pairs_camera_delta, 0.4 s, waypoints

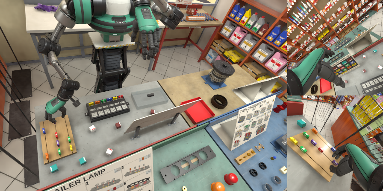R -465 122 832, -19 64 74, -76 38 -52, 29, tips 15 24 124, 23 68 125, 6 69 125, -10 40 66, -21 39 59. L -17 -186 589, -19 65 74, -45 -72 52, 96, tips 15 12 123, 21 -106 124, 4 -106 125, -13 -107 122, -28 -104 102. Base. Camera 871, 19 -65 -74

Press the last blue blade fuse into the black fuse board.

R: position x=-68 y=+37 z=-34 rotation rx=-2.1 ry=+7.3 rz=+8.8 grip=+1 thumb thumb_x=+0 thumb_y=+1 thumb_z=+0 index index_x=+0 index_y=+0 index_z=+0 middle middle_x=+0 middle_y=+0 middle_z=+0 ring ring_x=+0 ring_y=+0 ring_z=+0 little little_x=+0 little_y=+0 little_z=+0 | L: position x=+0 y=+0 z=+0 rotation rx=+0.0 ry=+0.0 rz=-0.1
